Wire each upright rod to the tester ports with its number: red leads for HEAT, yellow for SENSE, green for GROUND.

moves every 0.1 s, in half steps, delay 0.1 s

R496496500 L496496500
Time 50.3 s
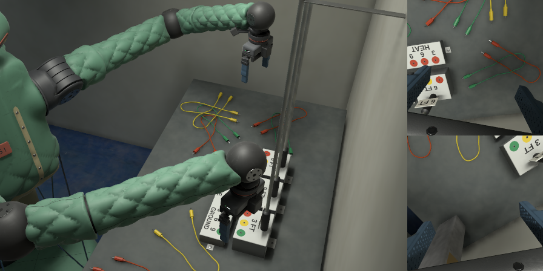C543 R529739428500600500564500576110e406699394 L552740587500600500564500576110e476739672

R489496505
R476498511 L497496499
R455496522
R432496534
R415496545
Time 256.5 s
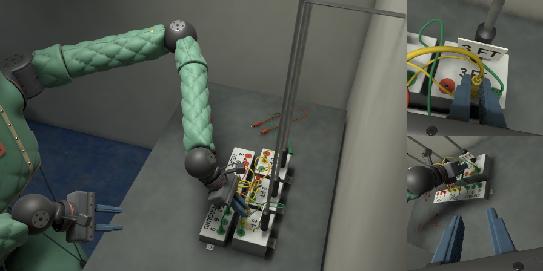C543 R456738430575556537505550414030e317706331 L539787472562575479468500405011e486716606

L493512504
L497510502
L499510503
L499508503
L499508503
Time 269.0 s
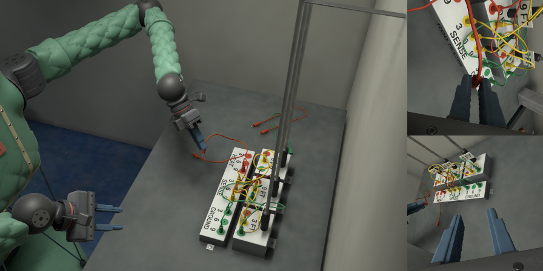C543 R456738430575556537505550413030e317706331 L509767520549576456531438428011e456726667

L517486437524520478500e557470426
L517486437524520478500
L517488437525520479500
L518486436525520479500
L517488437525520479500e544472417
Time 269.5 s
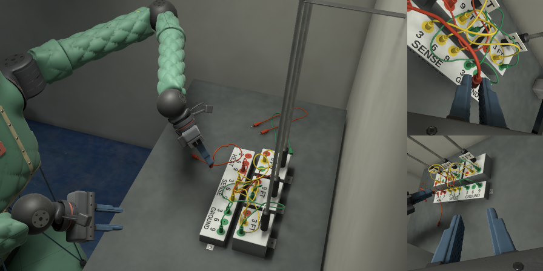C543 R456738430575556537505550413030e317706331 L515765502556575464504454411011e470718647

L518492443528520480500e540470417
L520498449528518480500e534474423
L523512459529518482500e529484431
L525524469527520483500e523490440
L530536481525520484500
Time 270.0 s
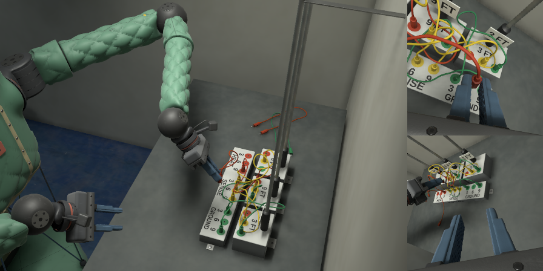C543 R456738430575556537505550414030e317706331 L521767488563572472481480404011e478711628

L531544489526516485500
L529544493521512489500
L522536493513510491500
L515526497508506495500
L509514499503502498500
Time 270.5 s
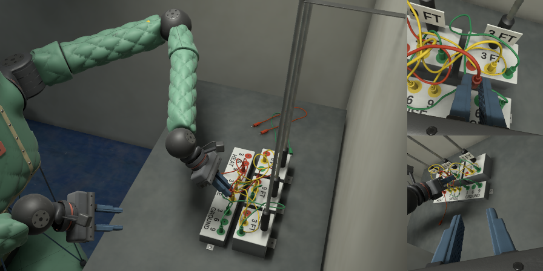C543 R456738430575556537505550414030e317706331 L528778485567571478469499405011e481713621

Le504500488
hold
hold
L499498503
hold
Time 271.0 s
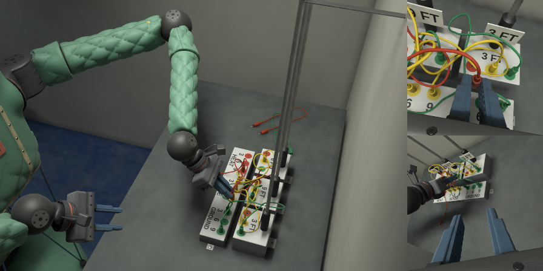C543 R456737430575556537505550414030e317706330 L529779485567571478469499405011e481713620

hold
L499498503
L500498507
hold
hold
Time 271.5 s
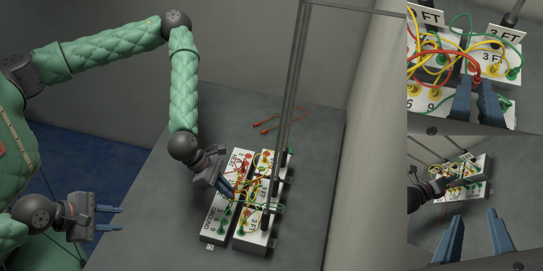C543 R456738430575556537505550414030e317706331 L529779486567571478469499405011e481713621

hold
hold
L513498494
L527498487
L537498483
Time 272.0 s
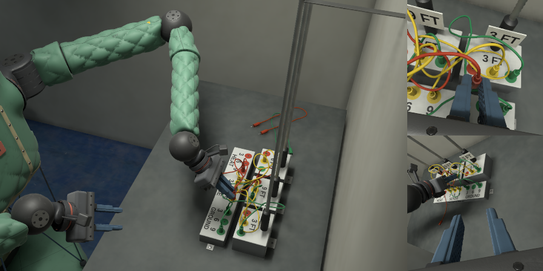C543 R456737430575556537505550413030e317706330 L532779484567571478469499405011e482713619

L541500483e511508469
L542502485e511504465
L541506486501500497500
L528514492
L512520497
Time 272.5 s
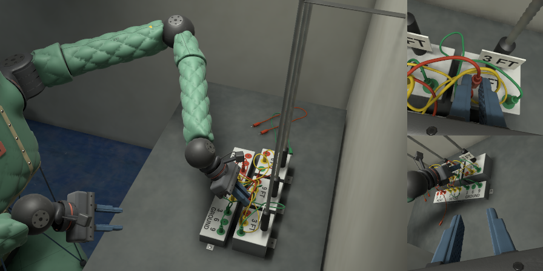C543 R456738430575556537505550414030e317706331 L543782480568570478469500405011e483715613

L504524500
L499524503
L493520507
L488514510
L483508514
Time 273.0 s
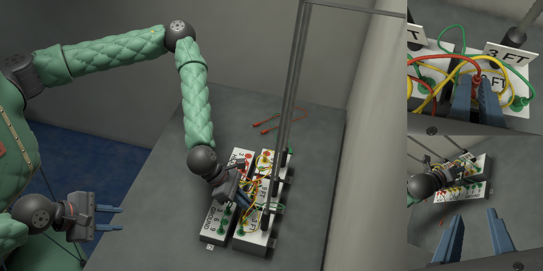C543 R456738430575556537505550414030e317706331 L543788480568570478469500405011e484719614

L482502516
L492498510e501498494
L503496501e503496486
L505500497e505504485
L503508501e505514490
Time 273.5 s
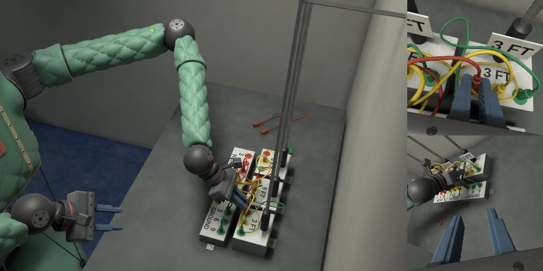C543 R456738430575556537505550414030e317706331 L541789481568570478469500405011e484718614

L499508503
L498508504
L498512501
L498508501501500502500
L498504501
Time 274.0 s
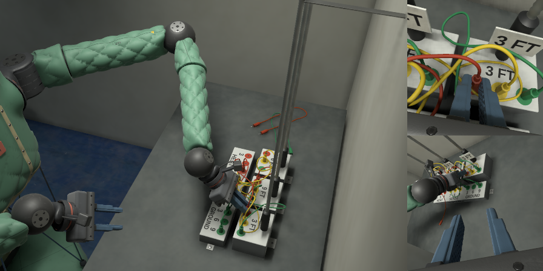C543 R456738430575556537505550413030e317706331 L541792481568570478469501405011e484720614

hold
hold
hold
L498504501
L500510500499500503500
L500514500500502504500
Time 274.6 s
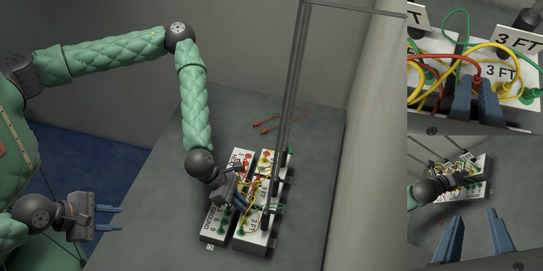C543 R456737430575556537505550413030e317706331 L541793481567571479469501405011e484721614

L500518500500502504500
L500524500502500506500
L501528502
L501530502
hold
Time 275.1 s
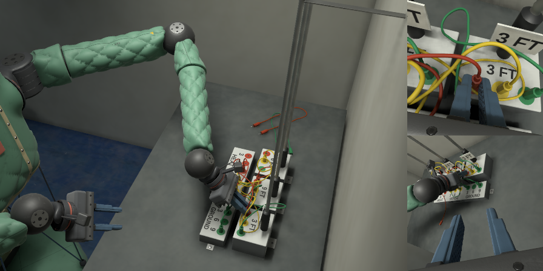C543 R456737430575556537505550414030e318705331 L541793481567571478469500405011e484721614

hold
L500518500502500506500
L500506500501500502500e502496489
L498500501e502496492
L498494501500502500500
hold
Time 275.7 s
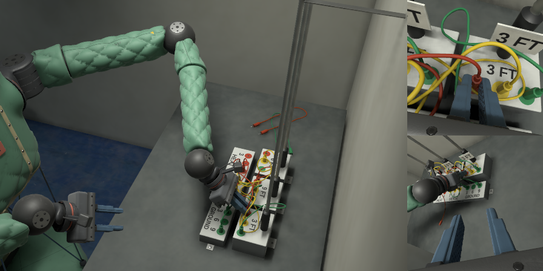C543 R456738430574556537505550414030e317706331 L541793481567571479469501405011e484720614

hold
L498496501
hold
hold
L498496501499500498512
hold
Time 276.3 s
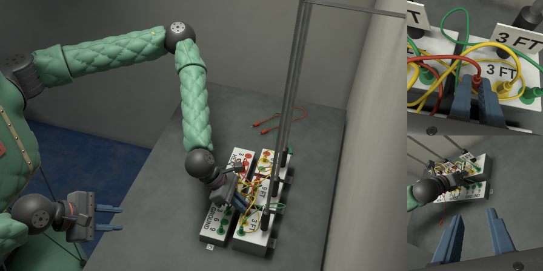C543 R456737430575556537505550414030e317706331 L541793481567571479469501405011e484720614

hold
hold
L498496501
L493492504
L484482508
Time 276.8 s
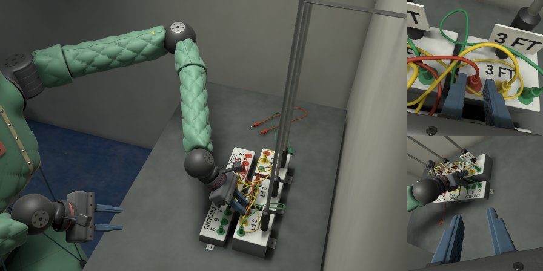C543 R456738430575556537505550414030e317706331 L541792481568570478469501405023e484720614

L470468512
L459452517501500502500e493476512
L446438520505500504500e490460514
L439426520507502507500e488454510
L437416521513504513500e485444507
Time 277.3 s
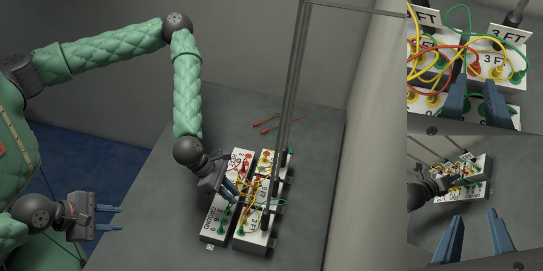C543 R456738430575556537505550414030e317706331 L529778485565573480468503405023e481711619

L441412523521504518507
L448414533523506521500
L455420545524508523500
L465434568523508525500e476460530
L470448583523508525500e474470541
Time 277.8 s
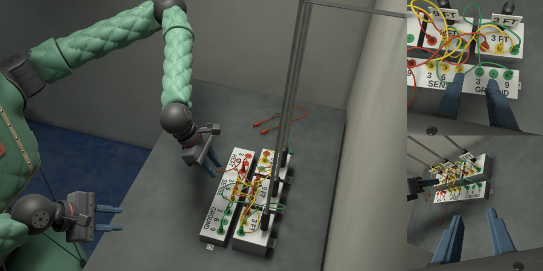C543 R456738430575556537505550414030e317706331 L516758496550587493460515410030e475696625

L476454596522508524500e473482551
L478458602522510526500e472490553
L479462604522510526500e472496553
L482466602521510525500e474500548
L483482596519508526500e478506543
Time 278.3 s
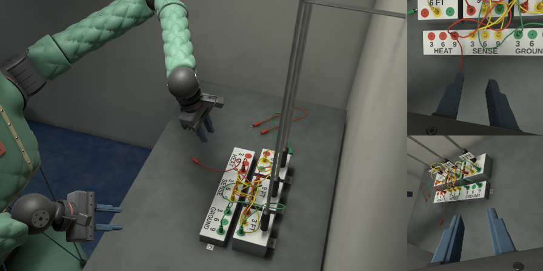C543 R456737430575556537505550414030e317706330 L510747522529595507448522418030e466692642

L483502589518508529500e485516536
L485534576518510529500e496522519
L489562564518510529500
L491584556517510530500
L491590546516510528500
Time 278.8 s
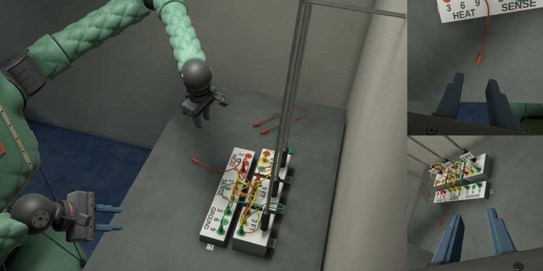C543 R456738430575556537505550414030e317706330 L507759541504598521435519426030e463699649

L491596541516510528500e521542489
L493594533513510527500e522538483
L492590522511510528500e528538473
L496588512511510528500e535542458
L499578506510508527500e534538457
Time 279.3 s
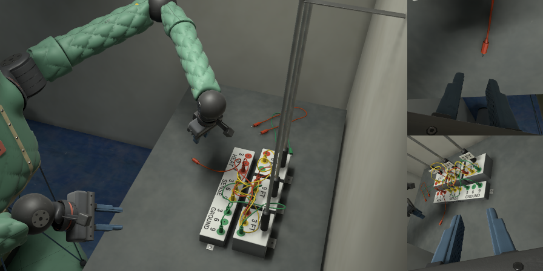C543 R456737430575556537505550413030e317706330 L505785549481592534424508435030e469709645

L498570504508506523500
L498548501505504516500
L498528501502504511500
L498510501
hold
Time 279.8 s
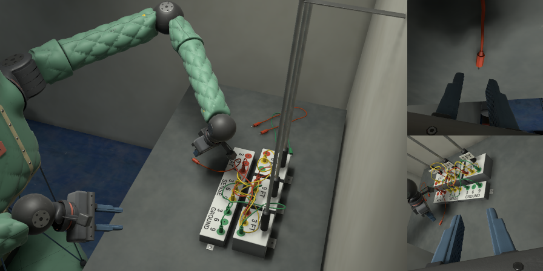C543 R456738430575556537505550413030e317706330 L505797549469587539421500439030e473715640

hold
hold
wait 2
L495504503503498501500
L493512504505496504500
L493522507506492506500
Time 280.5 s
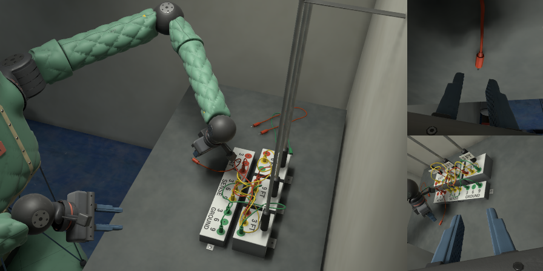C543 R456737430575556537505550413030e317706330 L505798549468586540422500437030e474716639

L491532508508488509500
L489538509510488508500
L490538506510488508500
L492530505507490507500e514518477
L494522506505494504500e510508482
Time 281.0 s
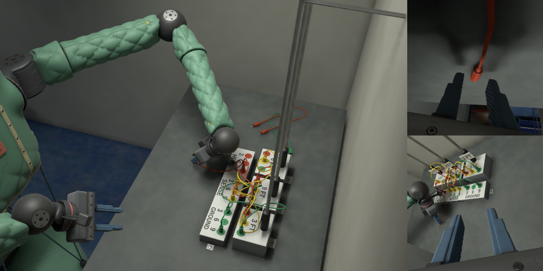C543 R456738430575556537505550413030e317706330 L502808551457579543429500429030e476721636

L493514504e507508486
L497508502
hold
hold
L498498501500500500470
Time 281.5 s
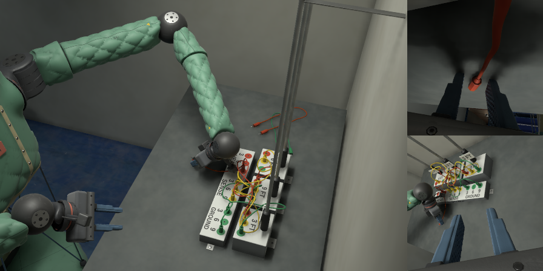C543 R456738430575556537505550414030e317706330 L502811551456579544430500429030e477722635

hold
hold
hold
hold
hold
L498488501
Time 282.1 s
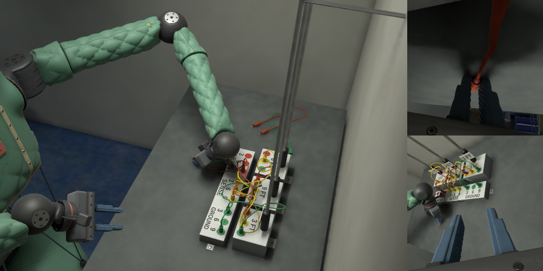C543 R456738430575556537505550414030e317706330 L502811551456578544430500429011e477722635

L498478501499500498500
L499464503497500492500
L499452503495498484500
L499444503492496477500
L502444503489496469500
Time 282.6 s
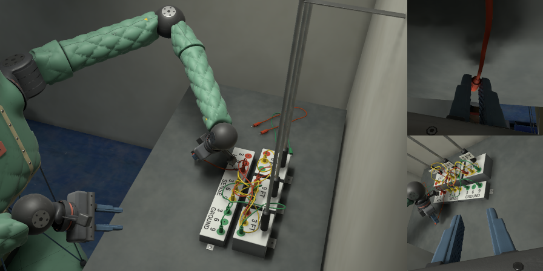C543 R456738430575556537505550414030e317706330 L502801551464584540431505428011e473717640

L508446505487494465500
L512452504487494465500
L518456505486494464500e476480532
L520458506485494465500e473482536
L522458508485494465500
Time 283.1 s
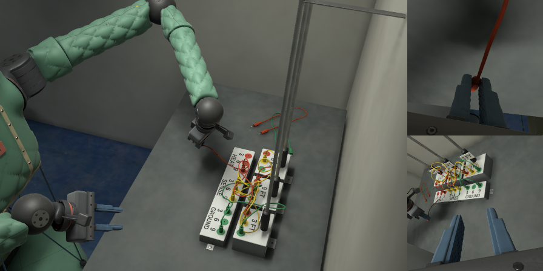C543 R456737430575556537505550413030e317706330 L507787552496597526441519422011e464710653

L520460509483494466500
L520458509483492466500
L519458507481492467500
L520460506481494467500
L522462508479494468500
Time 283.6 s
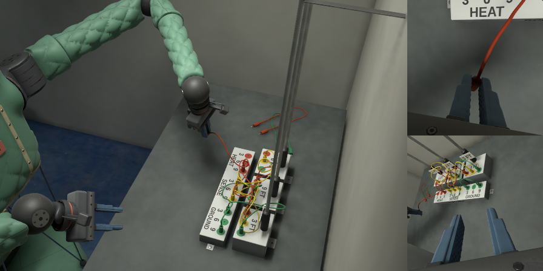C543 R456737430575556537505550413030e317706330 L512778554523597512451522415011e455711665

L526470507478494466500e471514536
L530482509478494469500e473516532
L535494511478494469500e474526533
L538502511476494470500e476532530
L540508510475496468500e475532531
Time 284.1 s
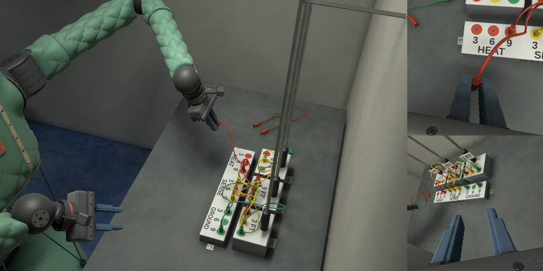C543 R456738430575556537505550413030e317706330 L521774556550586494462516409011e446717676

L539510508475496468500
L534520504474496471500
L531530499473496472500
L526536495478498476500
L520536494484500482500
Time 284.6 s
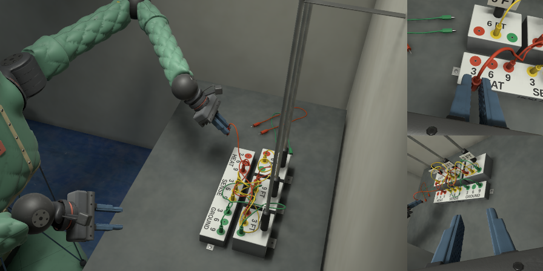C543 R456737430575556537505550413030e317706330 L531781557571567478468503405011e440726682

L516526495491500489500
L509516496495500496500
L502506496499500498500
hold
hold
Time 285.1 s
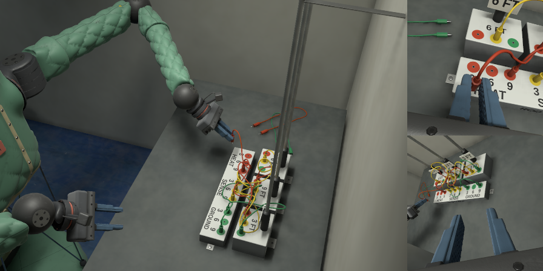C543 R456737430575556537505550413030e317706330 L533786556574562475468500405011e441729682

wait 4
L497496499
hold
L497496499
hold
hold
L509502496
L521508491e523494480
L531512489e529494474
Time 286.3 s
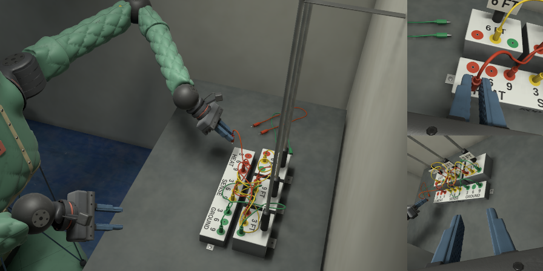C543 R456737430575556537505550413030e317706331 L535787555574562475468500405011e443729681

L537514488e532500472
L539518487e534502468
L539518487e534504468
L534518490e529506472
L523514492e524502478
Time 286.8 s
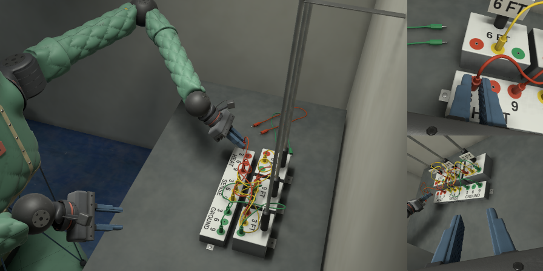C543 R456737430575556537505550413030e317706331 L546792551574563475468500405011e449729674

L511512495e519506481
L502508499e511504491
L498510501e509508492
L498508501e509506492
L498510501e510506489
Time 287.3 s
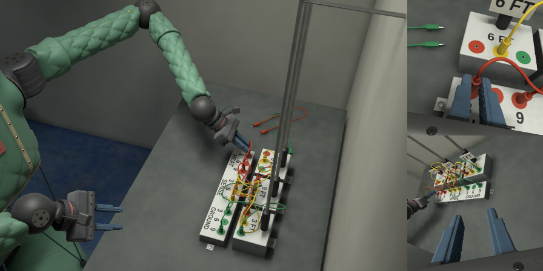C543 R456737430575556537505550413030e317705330 L548796551574562475468500405011e451730673

L498508501e507504493
L497512499498500501500e510508489
L499514498499500503500e513502487
L499516498
L499516498500500504500
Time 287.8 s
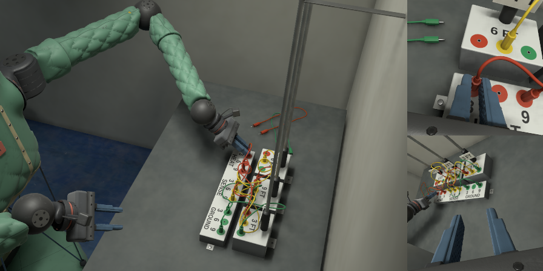C543 R456737430575556537505550413030e317705330 L548799551574563476469500405011e452731672

L500522500502500506500
L500528500
hold
hold
L500518500502500506500
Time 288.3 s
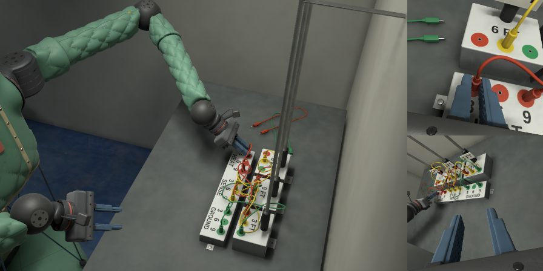C543 R456737430575556537505550413030e318705330 L548799551574563476469500405011e452731672

L497506499499500503500
L497500499
L497494499500500500500
hold
hold
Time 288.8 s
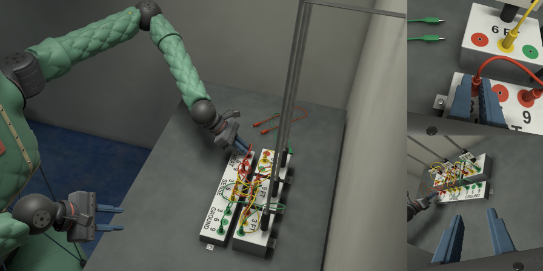C543 R457738430575556537505550413030e317705330 L548799551574563476469500405011e452732672

hold
hold
L499496498498502501512
hold
L497496499499500498500
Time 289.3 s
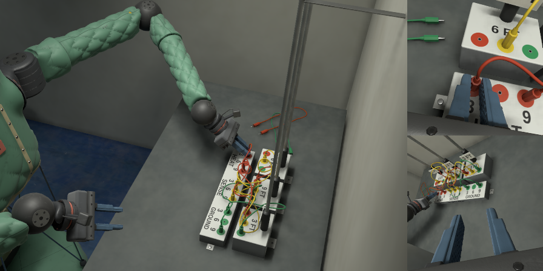C543 R456737430575556537505550413030e317705330 L549799551573563475468499405023e451731673

hold
L498496501
L492490503
L484484505
L470472509e489490509
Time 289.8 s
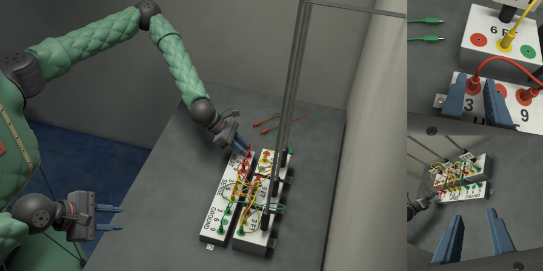C543 R456737430575556537505550413030e317705330 L547798551574563475469500405023e450731674

L459460514e480484517
L449448516497498507500
L445438518494498513500
L447434517491496520500
L451430517488494526507
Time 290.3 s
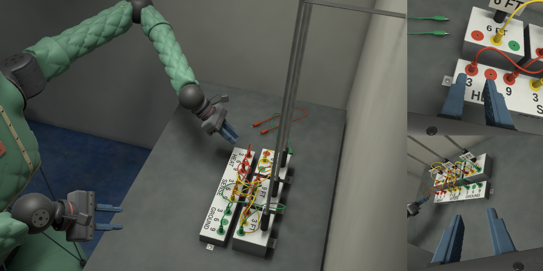C543 R456737430575556537505550413030e317706331 L534784556569568474471493405023e441727682

L458426515487492532500e481474512
L466426517487490535500e485470510
L481432526488490536500
L501448535489488535500
L523462547489488535500
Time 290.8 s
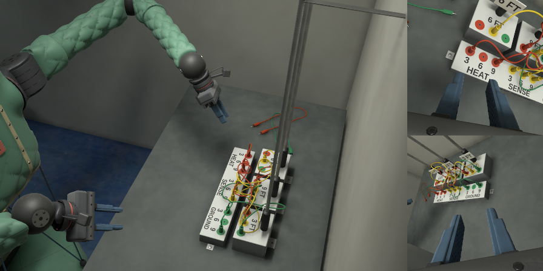C543 R456737430575556537505550413030e317706330 L527766562547583470485474404030e435722686

L541474557490488537500
L553480564492486536500
L557484563495486537500
L554492563497486535500e532486472
L553502561497486535500e538484466
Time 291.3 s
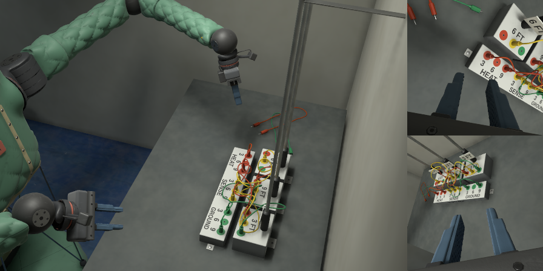C543 R456737430575556537505550413030e317706331 L542762579520593468508466406030e439720683

L546516554498486534500
L541534550500484533500
L540550548503484534500
L539560546504486536500
L537562543504486536500
